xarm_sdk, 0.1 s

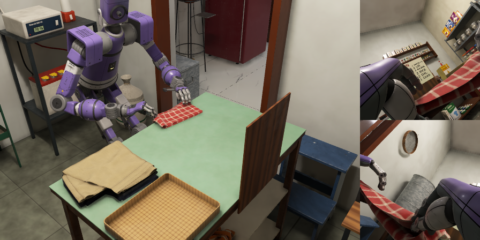R 470 -91 810, 67 47 -57, 47 33 82, 0, tips 16 40 126, 22 52 126, 7 51 127, -12 45 119. L 508 101 802, 68 -46 -57, -47 33 -82, 54, tips 15 -12 125, 21 -81 125, 4 -81 125, -13 -81 121. Base. Camera 1597 -1145 1766, -56 63 -54, 75 66 -2
right.set_servo_cartesian([469.9, -90.6, 809.9, 124.8, 0.1, 125.1])
right.set_gripper_position(0)
right.move_thumb(16.1, 40.0, 126.2)
right.move_index(22.1, 51.6, 126.1)
right.move_middle(6.5, 50.7, 127.1)
right.move_ring(-12.2, 45.5, 119.4)
left.set_servo_cartesian([508.4, 100.9, 801.8, -125.1, 0.3, -124.5])
left.set_gripper_position(478)
left.move_thumb(14.9, -12.3, 124.6)
left.move_index(20.9, -81.3, 125.1)
left.move_middle(4.0, -81.4, 125.2)
left.move_ring(-12.7, -81.3, 121.5)
base.move(0.0, 0.0, 0.0)

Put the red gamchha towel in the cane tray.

right.move_thumb(19.9, 82.3, 105.3)
right.move_index(18.1, 27.4, 115.0)
right.move_middle(4.8, 36.4, 119.1)
right.move_ring(-12.1, 45.4, 119.4)
left.set_servo_cartesian([508.4, 100.9, 808.6, -125.1, 0.3, -124.5])
left.set_gripper_position(482)
left.move_thumb(14.9, -12.1, 124.6)
left.move_index(20.8, -81.5, 125.1)
left.move_middle(4.0, -81.6, 125.3)
left.move_ring(-12.7, -81.5, 121.5)
base.move(0.1, 0.0, 0.0)
